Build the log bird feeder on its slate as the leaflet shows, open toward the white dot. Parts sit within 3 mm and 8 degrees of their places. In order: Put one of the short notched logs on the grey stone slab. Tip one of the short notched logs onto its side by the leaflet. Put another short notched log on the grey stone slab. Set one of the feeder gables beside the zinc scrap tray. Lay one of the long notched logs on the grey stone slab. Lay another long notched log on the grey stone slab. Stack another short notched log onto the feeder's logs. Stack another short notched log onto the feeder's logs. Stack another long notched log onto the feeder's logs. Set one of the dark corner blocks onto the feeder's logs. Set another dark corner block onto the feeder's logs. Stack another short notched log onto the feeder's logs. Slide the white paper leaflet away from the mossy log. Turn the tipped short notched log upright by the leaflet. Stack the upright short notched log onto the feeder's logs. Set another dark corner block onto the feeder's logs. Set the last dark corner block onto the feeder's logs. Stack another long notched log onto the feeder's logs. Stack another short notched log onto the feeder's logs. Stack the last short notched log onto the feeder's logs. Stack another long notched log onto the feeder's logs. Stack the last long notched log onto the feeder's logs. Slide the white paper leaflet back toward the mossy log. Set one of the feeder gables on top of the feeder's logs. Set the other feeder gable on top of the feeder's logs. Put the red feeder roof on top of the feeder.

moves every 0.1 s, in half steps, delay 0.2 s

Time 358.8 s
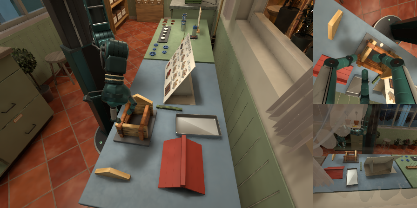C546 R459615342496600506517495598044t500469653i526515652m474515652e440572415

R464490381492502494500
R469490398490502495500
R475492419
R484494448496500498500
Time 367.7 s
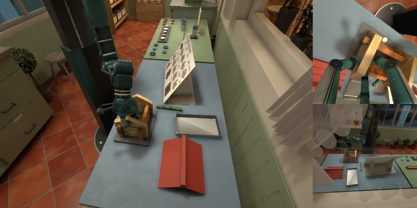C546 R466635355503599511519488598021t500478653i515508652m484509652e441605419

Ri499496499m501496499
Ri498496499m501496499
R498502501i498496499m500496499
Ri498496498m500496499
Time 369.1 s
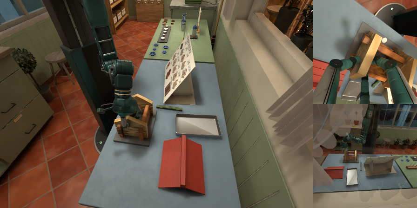C546 R466636356503599511518489598021t500478653i515508652m484509652e440605420

Ri498496499m501496499
Ri498496499m500496499
Ri498496499m500496499
Ri498496498m500496499
Ri498496498m501496499
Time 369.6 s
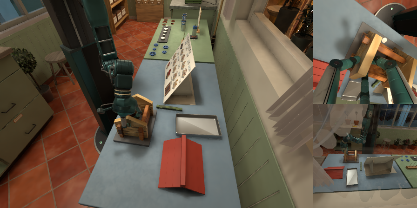C546 R466636356503599511518489598021t500478653i515508652m484509652e440605420

Ri498496498m501496499
Ri498496499m501496499
Ri498496499m500496499
Ri498496499m500496499
Ri498496498m501496499
Ri498496498m501496499
Ri498496498m501496499
Ri498496499m500496499
Ri498496499m500496499
Ri498496499m500496499
Ri498496498m501496499
Ri498496498m501496499
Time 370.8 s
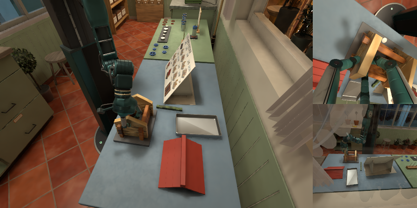C546 R466636356503599511518489598021t500478653i515508652m484509652e440605420

Ri498496498m501496499
Ri498496499m500496499
Ri498496499m500496499
Ri498496499m500496500
Ri498496499m501496500
Ri498496498m501496499
Ri498496498m501496499
Ri498496498m500496499
Ri498496499m500496499
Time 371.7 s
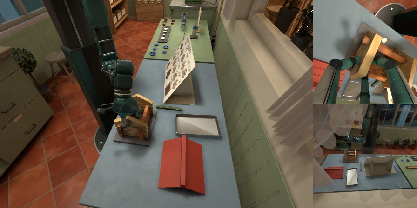C546 R466636356503599511518489598021t500478653i515508652m485509652e440605420

Ri498496499m500496499
Ri498496499m500496499
Ri498496498m501496499
Ri498496498m501496499
Ri498496498m501496499
Ri498496499m500496499
Ri498496499m500496499
Ri498496499m500496499
Ri498496498m501496499
Ri498496498m501496499
Ri498496498m501496499
Ri498496499m500496499
Ri498496499m500496499
Ri498496499m500496499
Ri498496499m501496500
Ri498496499m501496500
Ri498496498m501496499
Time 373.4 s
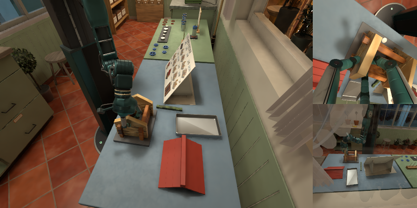C546 R466636356503599511518489598021t500478653i515508652m484509652e440605420

Ri498496498m501496499
Ri498496498m500496499
Ri498496499m500496499
Ri498496499m500496499
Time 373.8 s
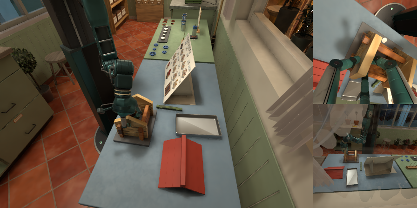C546 R466636356503599511518489598021t500478653i515508652m484509652e440605420

Ri498496499m500496499
Ri498496498m501496499
Rt500507497i498496498m501496499
Rt500503499i499498500m500498500
Rt500499500i500500501m499500500
Ri501501500
Rt500499500i502501500m498501500
Rt500498500i503501500m497501500
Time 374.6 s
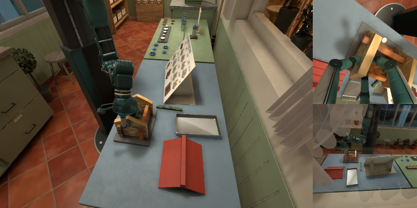C546 R466636356503599511518488598024t500476653i516509652m484509652e440605420

Rt500498500i503502500m497502500
R500500500
Rt500501500i500500499m499500500
R500488500t500496499i506503500m495503500
R502470499t500494499i509505500m493504500
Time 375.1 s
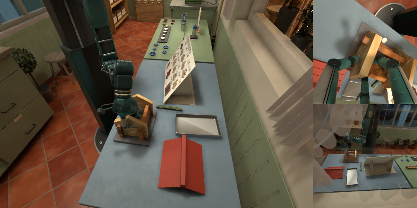C546 R466636356503599511518488598029t500475653i518511652m481511652e440605420

R502450499499500498500m493504500
R503434497500502497500
R508436494504512489500
R514452486506528476500
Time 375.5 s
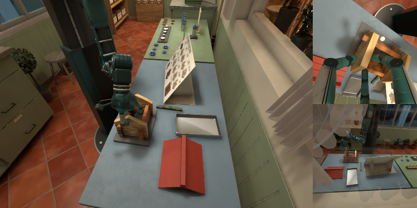C546 R466626356504599511519489598045t500469652i526515652m474515652e442604415

R520470480506544466500
R525480476505558459500
R529488475503566458500
R530494474502568459500
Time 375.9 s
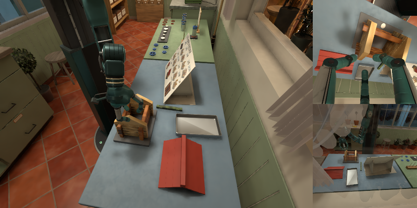C546 R471619352529595509543478588046t500469652i527516652m473515652e443603409

R530500477503570461500
R530502477506572461500
R530504477507572462500
R530506477509572461500
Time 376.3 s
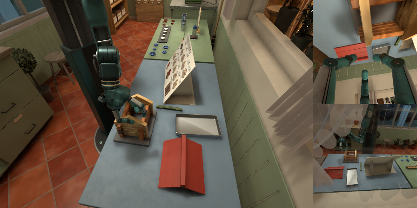C546 R478618346556582489571459557046t500469652i527516652m473515652e441604411

R530508477512572461500
R529508478516570460500
R529510478520568462500
R529512478523568462500
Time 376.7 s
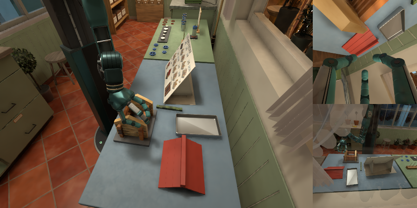C546 R485619341565567464575435513046t500469652i527516652m473515652e440605415

R530512477524568461500
R529512478527568461500
R527512480530566461500
R527514480533566462500
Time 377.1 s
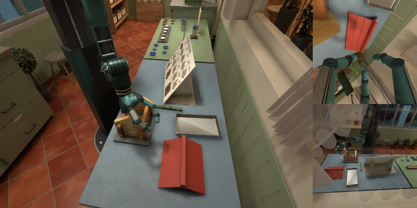C546 R491621336559558444549419468046t500469652i527516652m473515652e441604415

R527514480536566465500
R526514481537566466500
R526514481537566469500
R526514481538566470500
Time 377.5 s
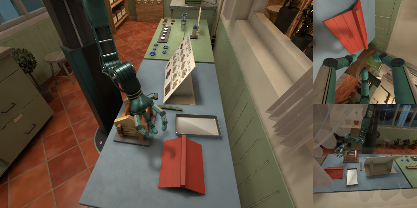C546 R496624331544560433504425434046t500469652i527516652m473515652e444603412

R524512482538566473500
R525514484537566476500
R525514484540568479500
R525514484540570482500
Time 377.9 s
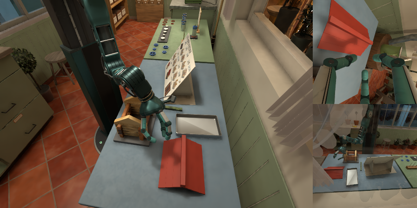C546 R501628327524572435456448427046t500469652i527516652m473515652e449601406

R525514484538570483500
R525514484540570485500
R527514482541570486500
R527514482541570489500
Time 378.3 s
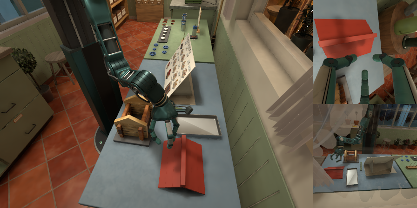C546 R506631324504587451418474449046t500469652i527516652m473515652e456596397

R529516481541568489500
R533518480541566486500
R534520479538558486500
R537520479534548484500
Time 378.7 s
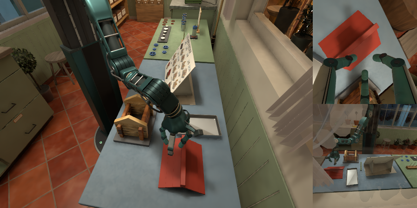C546 R512635321493598480401491490046t500469652i527516652m473515652e463586386

R533518483522532486500
R525514489511516491500
R513508494503506495500
hold
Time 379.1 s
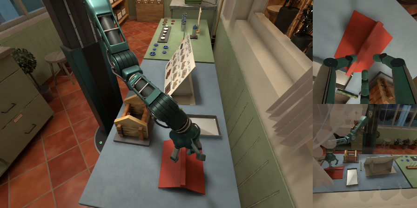C546 R519639318499600500401499515046t500469652i527516652m473515652e468577377

R500500500
hold
hold
hold
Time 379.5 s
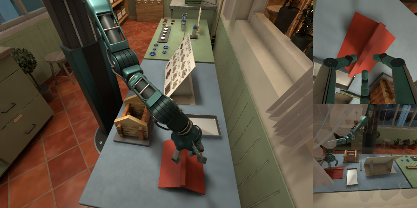C546 R520639318500600500401500515046t500469652i527516652m473515652e468577377

hold
R498518501
R498536501501498502500t500502500i498499500m501499500
R498544501m502499500
R500538500t500505499i493496498m506496498
R500532500t500504500i497498500m503498500
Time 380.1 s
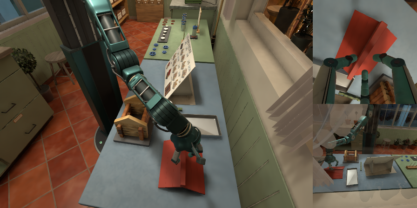C546 R520644318500600500401500514044t500470652i526515652m474515652e469575376

R500520500t500504501i497498501m503498501
R500508500t500503500i498499501
Rt500505500i496498500m503498500
Rt500505500i496497500m504498500
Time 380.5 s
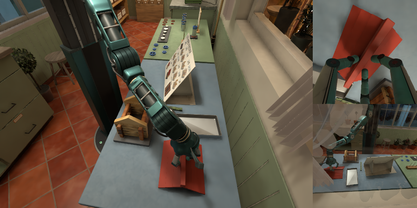C546 R520650318500600500401500514035t500475653i522513652m478513652e469573374

Rt500499500i496498500m504498500
Rt500498500i496498500m504498500
Ri495497500m504498500
Ri495497500m504498500
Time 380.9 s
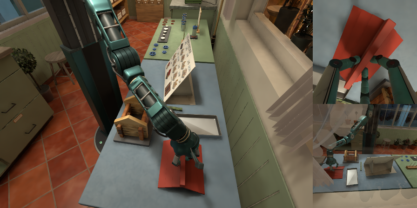C546 R520650318500600500401500514028t500477653i518511653m481511652e469573374

Ri495497500m504498500
Ri495497500m505497500
Ri494497499m505497500
Ri494496499m500500499
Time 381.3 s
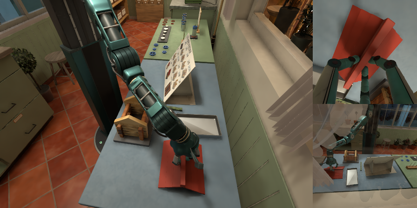C546 R520650318500600500401500514022t500475653i514508653m485508653e469573374

Ri494496499
Ri494496499
Ri493496499
Rt500505498i494497496m504498499
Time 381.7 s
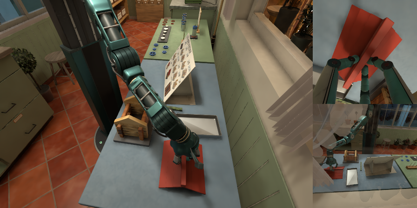C546 R520650318500600500401500514019t500474653i510506654m487508652e469573374

Rt500509497i491495494m508495497
Rt500511496i488493491m511494495
Rt500511496
Ri490494493m505497497
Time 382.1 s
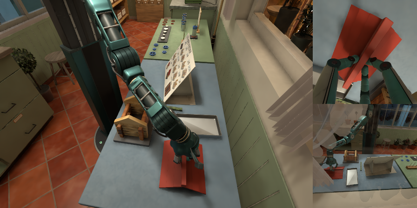C546 R520650318500600500401500514014t500474653i508504653m491505650e469573374

Ri491494494m503498498
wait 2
R500490500i492494495e500490500
R500476500e500474500
R500458500i492494495m503497498e500462500
R500446500i492494495e498462504
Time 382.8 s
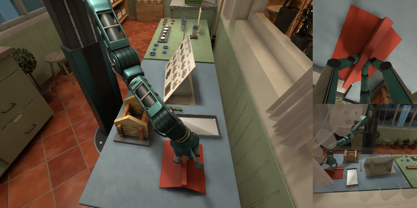C546 R520649318500600500401500514012t500474653i506504652m492505650e469571374

R500444500i493494495m503497498e497464505
R500452500i493493495m503497498e500464503
R500460500i493493495m503497498e500462500
R500464500t500512495i493493495m503497498e500460500
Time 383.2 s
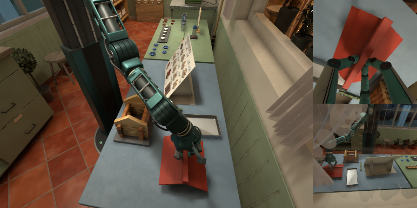C546 R520638318500600500401500514012t500474653i507504652m492505650e469563375

R500460500i494493495m503497498e500460500
R500460500i494493495m503497498e500460500
R500470500i494493495m503497498e502456499
R500484500i494493496m503497498e503466497
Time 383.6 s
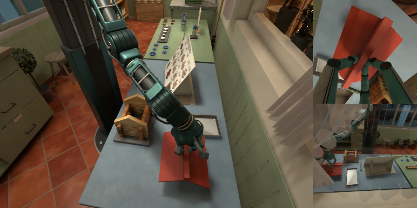C546 R520630318500600500401500514012t500474653i507504652m492505650e469555375

R500496500i494493496m503497498e502484499
Ri494492496m503497498
Ri494492495m503497498
Ri494492495m502497498
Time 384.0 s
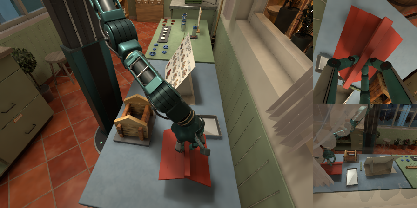C546 R520627318500600500401500514012t500474653i507504652m492505650e469551374

R498496501i494492495m502497498
R494494505i495492496m502497498
R488492510501500502500i495492496m502497498
R474484519504500505500i495492496m502497499
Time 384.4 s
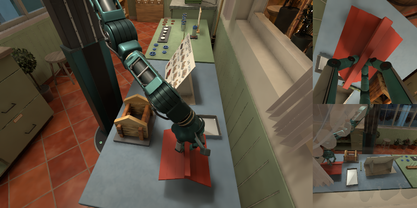C546 R520627318500600500401500514012t500474653i507504652m492505650e469552375

R461474531506500510500i495492496m502497499
R442464549508502519500i495492496m502497499
R431456564511502528500i494492496m502497498
R423452576510502533500i494492496m502497498
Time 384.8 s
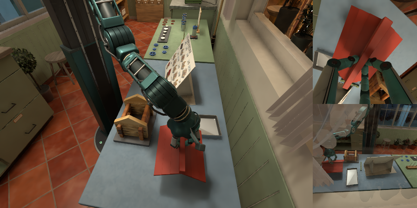C546 R513623323494600503401494514012t500474653i507504652m492505650e464561382

R418454580507502533500i494492495m502497498
R417460584505502527500i495492495m502497498
R415466585501502517500i495492495m502497498
R410476589500502500500i495492496m502497499
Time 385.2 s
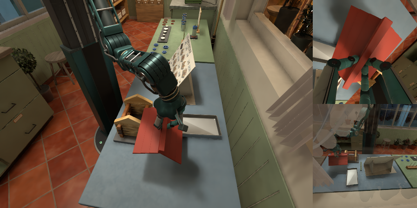C546 R496614339474596508405473515012t500474653i507504652m492505650e459570393

R409488591500502484500i495492496m502497499
R413502589499502472500i495492496m502497499
R424512583499502464500i494492496m502496498
R442518570498502467500i494492496m502496498
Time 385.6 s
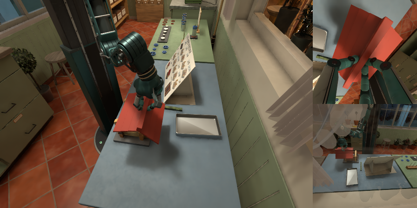C546 R478610357478597507404477517012t500474653i507504652m492505650e444581411

R459520556499502474500i494492496m502496498
R476520539500500487500i494492495m502496498
R487514524502500496500i495492495m502496498
R493508511i495492495m501496498
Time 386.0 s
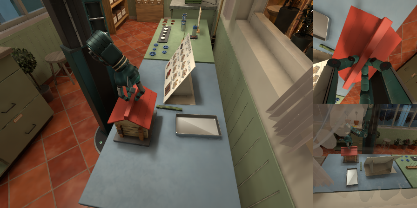C546 R467613371500600506402499518012t500474653i507504652m492505650e434584430

Ri495492496m501496499
Ri495492496m501496499
Ri495492496m501496499
Ri494492496m502496498
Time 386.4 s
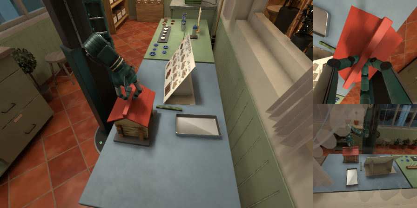C546 R465615373501600506402500518012t500474653i507504652m492505650e434584432

Ri494492496m502496498
Ri494492496m501496498
Ri495492495m501496498
Ri495492495m501496498
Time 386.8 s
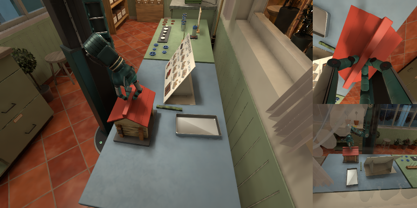C546 R465615373501600506402500518012t500474653i507504652m492505650e434584432

Ri495492496m501496499
R500500500499500498500i495492496m501496499
R502506499497502497500i495492496m501496499
R503512497499502496500i494492496m501496499
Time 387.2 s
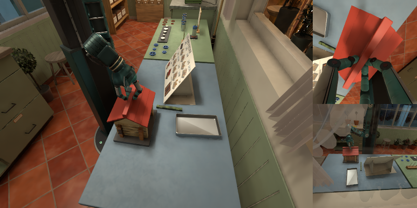C546 R465615373501600506402500518012t500474653i507504652m492505650e434584432

R502514499i494492496m501496499
R502512499499500498500i495492496m501496499
R499508496i495492495m501496498
R499504493i495492495m501496498
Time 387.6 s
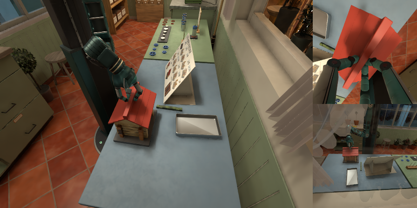C546 R466618373503600506402502519012t500474653i507504652m492505650e433584433

R499502493i495492495m501496498
R500502494i495493496m501496499
R500506497i495493496m501496499
R498508501497500500500i495493496m501496499
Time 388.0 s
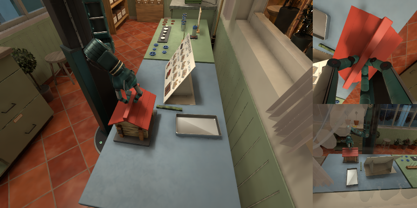C546 R466619371503600505402502519012t500474653i507504652m492505649e434584433

R500510506496500501500i495493496m501495499
R501510507493500501500i495493496m501495499
R501510507493500501500i495493496m501495499
R501508504493500501500i495493496m501495498
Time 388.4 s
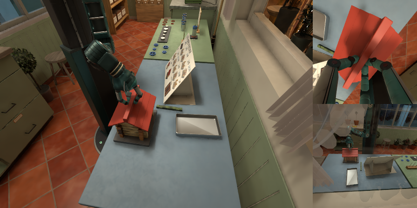C546 R466621372503600503402502519012t500474653i507504652m492505650e433584435

R501506502i495493496m501495498
R500506500i495493496m501495498
Ri495493496m500495499
Ri495493496m500495499
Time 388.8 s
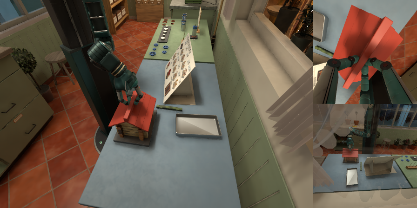C546 R466623372502600499402502519012t500474653i507504652m492505650e432584438

Ri495493496m500495499
Ri495493496m501495498
Rt500509496i496495497m500496499
Rt500503499i499498499m500499500
Rt500499500i501500500m499500500
Rt500499500i501501500m499501500
Rt500499500i502501500m498501500
Rt500498500i502501500m497502500
Rt500495500i507504500m493504501
Rt500493500i516509500m488507502
